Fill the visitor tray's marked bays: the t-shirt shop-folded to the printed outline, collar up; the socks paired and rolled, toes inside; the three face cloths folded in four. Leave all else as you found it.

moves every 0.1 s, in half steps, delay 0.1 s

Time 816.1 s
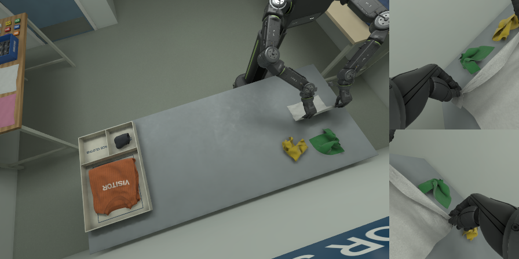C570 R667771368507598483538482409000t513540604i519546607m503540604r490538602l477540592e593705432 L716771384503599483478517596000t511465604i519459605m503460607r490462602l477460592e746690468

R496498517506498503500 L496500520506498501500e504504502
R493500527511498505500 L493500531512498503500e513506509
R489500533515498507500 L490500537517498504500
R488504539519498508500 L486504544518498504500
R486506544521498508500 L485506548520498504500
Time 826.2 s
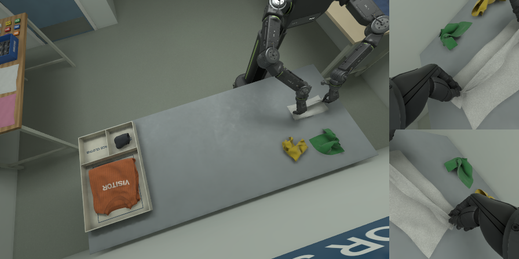C570 R661786384494599513542514411000t513541604i519546607m503541605r490538602l477540592e593706432 L710786403495599514474486596000t511465604i519459605m503459607r490462602l477460592e747698470

R493516527511500505500 L493516529512500503500
R494512523 L494512523510500503500
R495506515504500502500 L497508514
hold
hold
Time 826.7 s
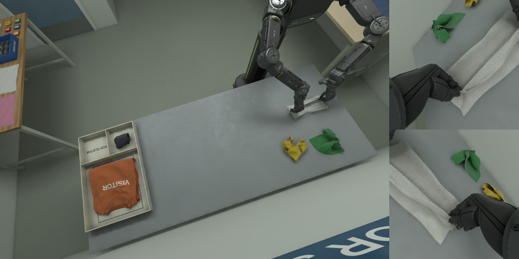C570 R660790391490597521542523412000t513541604i519546607m503541605r490538602l477540592e593707432 L708790409493597523474476594000t511465604i519459605m503459607r490462602l477460592e747700470

hold
R498500504
R499502506 L500500504
R497504510 L499504506
R495504513 L499506510
R495506515 L497506510
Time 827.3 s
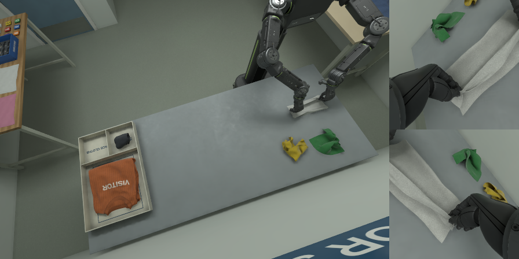C570 R659790392490597521542524412000t513541604i519546607m503541605r490538602l477540592e593707433 L708790410493597523474476594000t511465604i519459605m503459607r490462602l477460592e747700470

R495506515 L497506510
R495506515 L497506510
R495506515 L499506510500502500500
R495504513 L499504508e496498496
R497504510 L499504508
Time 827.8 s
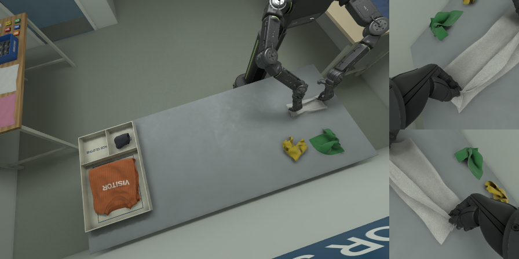C570 R659792394490597521542524412000t513541604i519546607m503541605r490538602l477540592e592708433 L707792411493597523474476594000t511465604i519459605m503459607r490462602l477460592e747701470

hold
R498500504
L500498502
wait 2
Rt506534477i496474487m501491495r499502500l499502500 Lt507463476i496521488m502512492r500498500l499498500
Rt503513492i498490496m500502499r499510501l498509501 Lt504482490i498506496m500500496r499490501l497490501
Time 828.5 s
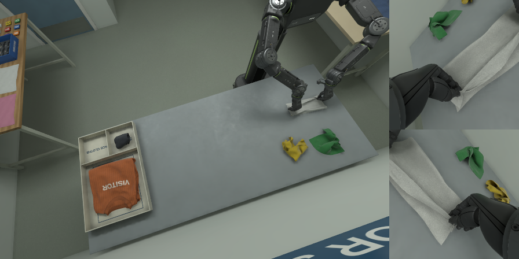C570 R658792395490597521542524412000t513541604i519546607m503541605r490538602l477540592e591708433 L707792412493597523475476594000t511465604i519459605m503459607r490462602l477460592e747701470

Rt500487500i499507498m500512500r499518501l498517501 Lt502507499i500488500m500483500r499482501l498479501
Rt499477501i499513499m499517501r499518500l500521500 Lt502518500i500482500m501484499r500482500l499481500
Rt499473501i498516498m500516500r501512500l501512499 Lt503521501i499481500m502485499l501489499
R500498502500502500500t499482501i499511499m500512500r501508499 Lt501516501i499488500m501491499r501492499l502495499
Rt500494500i499503500m500505500l501503499 Lt500505501i499496500m500496500l502497499
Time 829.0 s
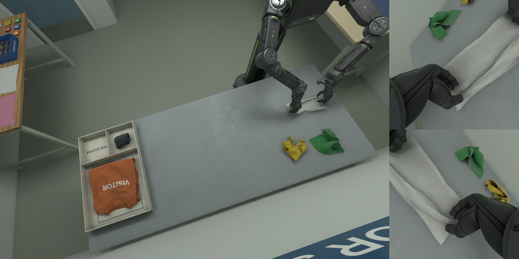C570 R658792395490597521541524412027t512520604i518560605m503558605r489558603l476560592e591708433 L707792412493597524475476594026t513480604i518440605m504442605r489442602l476440592e747701470

Ri500499500
Rt500502500m500499500
Rm500499500 Lt500499500
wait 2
R498488504496500498500 L500488504496500498500
R498476504492500497500 L500476504492500499500
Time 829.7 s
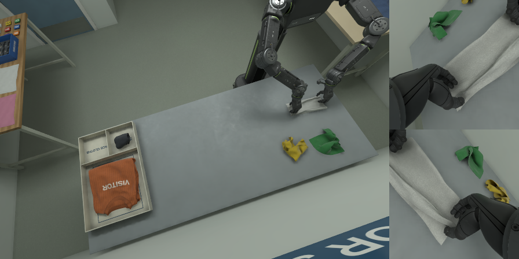C570 R658792395490597522541524412030t512518604i518561605m503561605r490561602l477562592e591708433 L707792412493597523475476594030t513482605i517439605m503439605r490439602l477437592e747701470

R497462506487500495500 L501462506488500497500
R497454506485498493500 L501454508483500496500
R493448507485496493500 L503448510482500496500
R486446505485494491500 L507446511483500496500
R480444506485492491500e457472508 L511446513483502496500e529468513
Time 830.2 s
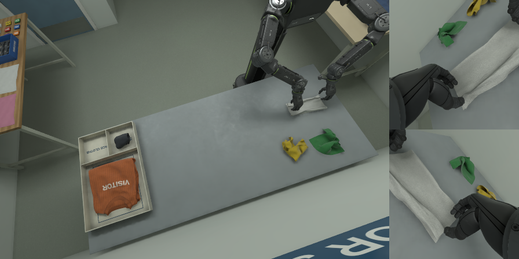C570 R657784396494599512543513411030t512518604i518561605m503561605r490561602l477562592e585705434 L708784413496599513475487596030t513482605i517439605m503439605r490439602l477437592e751697472

R472446503485490491500 L518446516485502495500
R464448502487488493500 L522448520486504497500
R458450500487488493500 L528450521486504497500
R454456499489490493500 L530456523488502497500
R453460497489490495500 L532462521488502497500
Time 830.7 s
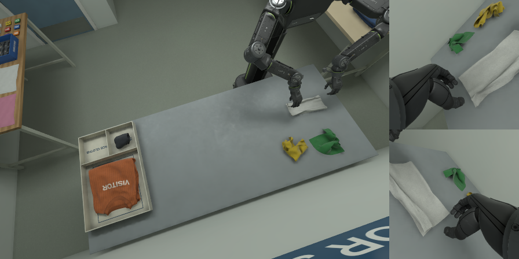C570 R650772395499600501550501413030t512518604i518561605m503561605r490561602l477562592e573700437 L712772416499600501477499597030t513482605i517439605m503439605r490439602l477437592e759690477

R458470498491492495500 L526470520490502497500
R466478499494494497500 L522478516492502497500
R480486500496496498500 L515486511
hold
hold
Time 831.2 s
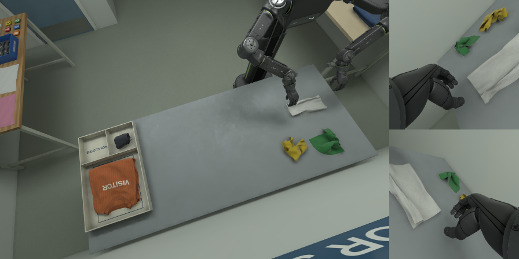C570 R643767394503600495554495416030t512518604i518561605m503561605r490561602l477562592e563696442 L717767419501600495478505597030t513482605i517439605m503439605r490439602l477437592e765688484

hold
R508500503500494500500t500497500i500503500m500503500r500503500l500504500 L505494506498500500500
R517500504500486500500t500494500i500506500m500506500r500506500l500506500 L509486511496500500500
R529502507500476500500l500506500 L518480516494502499500e518486520
R539504508500468500500 L524474520492502499500e523486528
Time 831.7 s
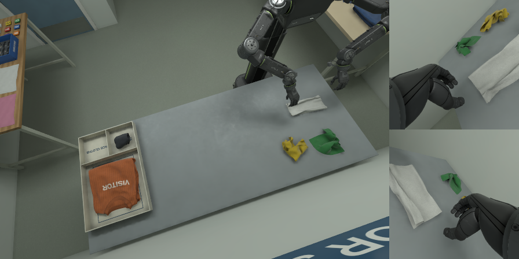C570 R644767394503600496559495419037t512515604i518565605m503564605r490565602l477567592e564696442 L718766419501600493478507597030t513482605i517439605m503439605r490439602l477437592e766687485

R547506509500462500500 L528470521490504499500e528484535
R551510509502458500500 L532468523490504499500
R555510509502456500500 L535468525490504497500
R555512509500454502500e561472466 L535468525488504497500
R555514509500454502500 L534470523488504497500
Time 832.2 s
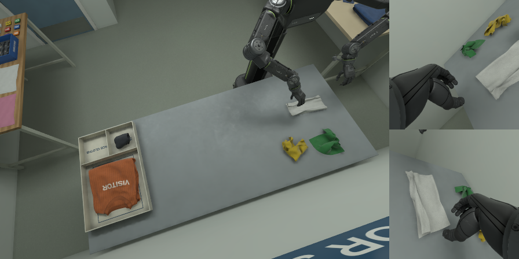C570 R655769396503600498580496440042t512512604i518567605m503566605r490567602l477569592e571694437 L725759424502599486481514597030t513482605i517439605m503439605r490439602l477437592e772684493

R555516509500456502500 L534472523490504497500
R555516507500456500500e568496475 L537472525490502499500
R557516506498456500500e557526484 L537472525490502499500
R557520510500456500500 L541474526492502499500
R559522512500454500500 L543474526492504499500e525508568
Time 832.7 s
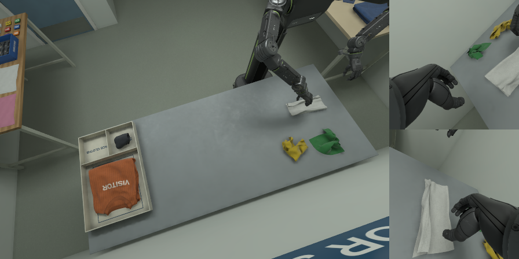C570 R667773397502600498596497471042t512512604i518567605m503567605r490567602l477569592e585691431 L733753428503597478483523596030t513482605i517439605m503439605r490439602l477437592e779683505

R559526512500454500500 L545474526492504499500
R559530510500454500500 L543476526492502499500
R555534511500454500500 L536480523492502499500
R547540509500456500500 L528484517492502499500
R535542509498462500500 L517490510
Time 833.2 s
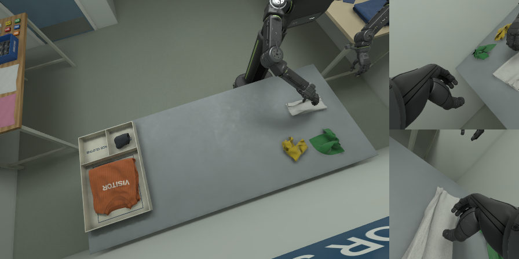C570 R680780399502600500600498505042t512512604i518567605m503567605r490567602l477569592e597705431 L742748433503596472486529595030t513482605i517439605m503439605r490439602l477437592e783684520

R525544508498468500500 L509494507496502498500
R515544507498478500500
R509540505
R502526504500494500500
hold
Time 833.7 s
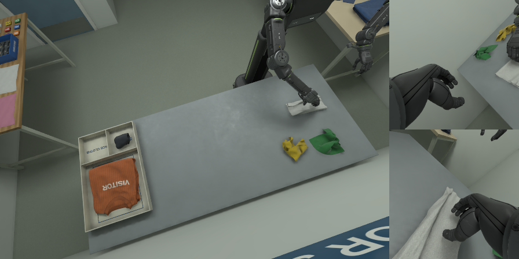C570 R685790400501600500597498524042t512512604i518567605m503567605r490567602l477569592e610715434 L744747434504595469487531594030t513482605i517439605m503439605r490439602l477437592e784684525

hold
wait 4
R496498502 L496498500
hold
hold
hold
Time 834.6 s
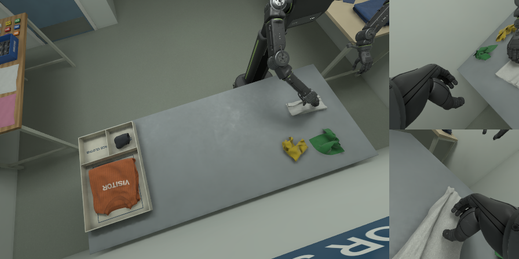C570 R685791400501600500597499525042t512512604i518567605m503567605r490567602l477569592e611716435 L744747434504595469487531594030t513482605i517439605m503439605r490439602l477437592e784684525

R498500500
R498504500
R498508502
R498510502
R498510502
R496510502
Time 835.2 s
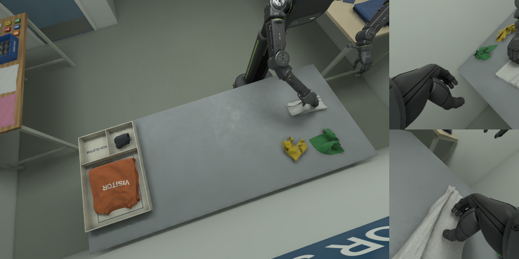C570 R685792400501600500597499525042t512512604i518567605m503567605r490567602l477569592e612717435 L744747434504595469487531594030t513482605i517439605m503439605r490439602l477437592e784684525

R496510502
R496508502
R498504502
hold
hold
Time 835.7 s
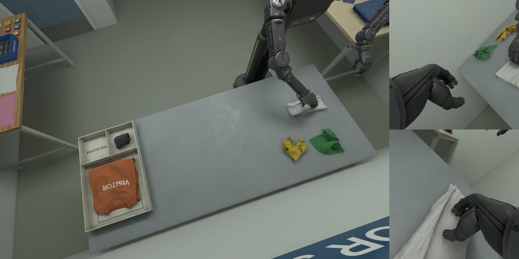C570 R685794400501600500597498525042t512512604i518567605m503567605r490567602l477569592e613718436 L744747434504595469487531594030t513482605i517439605m503439605r490439602l477437592e784684525

Rt500504500i500497500m500497500r500497500l500497500
Rt500506500i500495500m500495500r500495500l500495500
Rm500495500l500495500
Rt500505500i500496500m500495500r500495500l500495500
Rt500504500i500496500m500495500r500495500l500495500
Rt500504500i500496500m500495500r500495500l500495500
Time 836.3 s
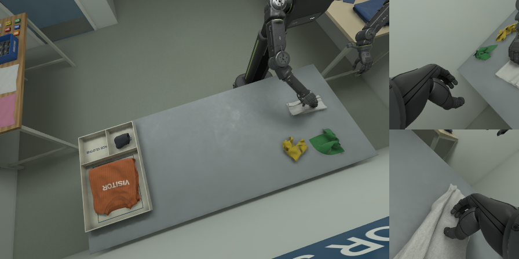C570 R685794400501600500597499525031t512518604i518561605m503561605r490561602l477563592e613718436 L744747434504595469487531594030t513482605i517439605m503439605r490439602l477437592e784684525

Rt500504500i500496500m500495500r500495500l500495500
Rt500504500i500496500m500495500r500495500l500495500
Rt500504500i500496500m500495500r500495500l500495500
Rt500505500i500496500m500495500r500495500l500495500
Ri500496500m500495500r500495500l500495500
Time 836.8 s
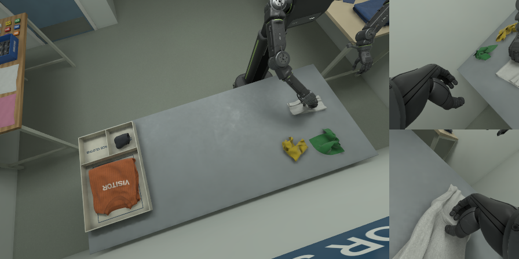C570 R685794400501600500597499525020t512522605i517556605m503554605r490554602l477556592e613718436 L744747434504595469487531594030t513482605i517439605m503439605r490439602l477437592e784684525

Rt500505500i500496500m500494500r500495500l500495500
Rt500505500i500496500m500494500r500495500l500495500
Rt500505500i500496500m500494500r500495500l501495500
Rt500506500i500495500m500494499r500495500l501495500
Rt500506500i500495500m500493499r500495500l500495500
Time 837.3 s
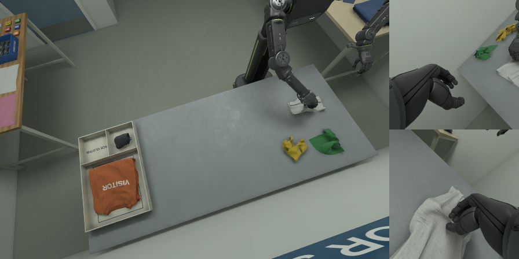C570 R685794400501600500597499525007t512528605i517549605m503547606r490546602l477547592e613718436 L744747434504595469487531594030t513482605i517439605m503439605r490439602l477437592e784684525

Rt500506499i500495500m500493499r500495500l500495500
Rt500507499i500495500m500493499r500495500l500495500
Rt500508500i500495500m500496499r500496500
Rt500503499i500494498m501498498
Rt501512496i500493498m501494497
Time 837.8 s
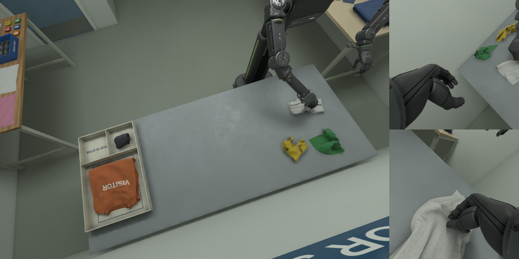C570 R685794400502600500597498525000t513531606i518545606m502542607r490539602l477540592e613718436 L744747434504595469487531594030t513482605i517439605m503439605r490439602l477437592e784684525

Rt503530486i498484493m502489495
Rt506543474i497478488m502485492
Rt507547468i496475485m503485491
hold
hold
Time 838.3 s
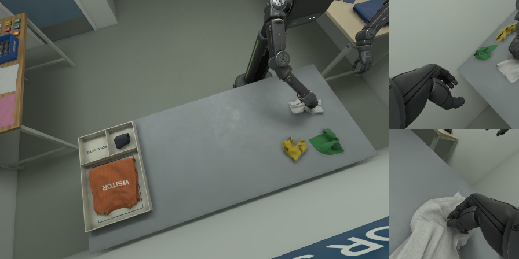C570 R685794400501600500597498525000t514533605i518543606m502539606r490538602l477540592e613718436 L744747434504595469487531594030t513482605i517439605m503439605r490439602l477437592e784684525

Ri496474485
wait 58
R496496502
R496492502
R498486502e497486494
R498480500
R498474500
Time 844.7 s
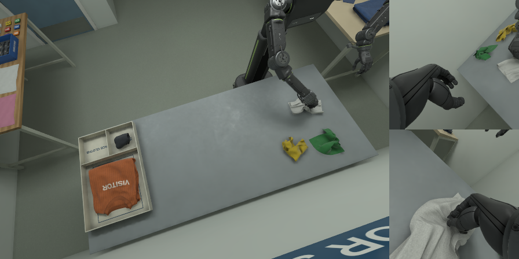C570 R685793400501600500597499525000t513534605i518543606m502540606r490538602l477540592e612717436 L744747434504595469487531594030t513482605i517439605m503439605r490439602l477437592e784684525

R498472502 L498498502
R498470502
R498472502
R496472502
R496474502
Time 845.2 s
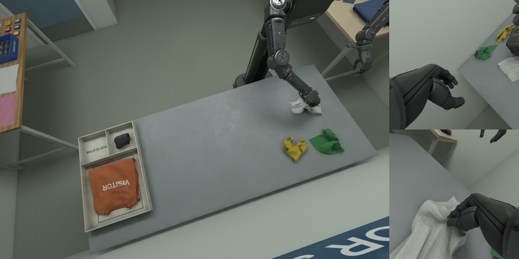C570 R685787400501600500597499525000t513534605i518543606m502540606r490538602l477540592e610713434 L744747434504595469487531594030t513482605i517439605m503439605r490439602l477437592e784684525

R498478502
R498484502
R498490502
hold
hold
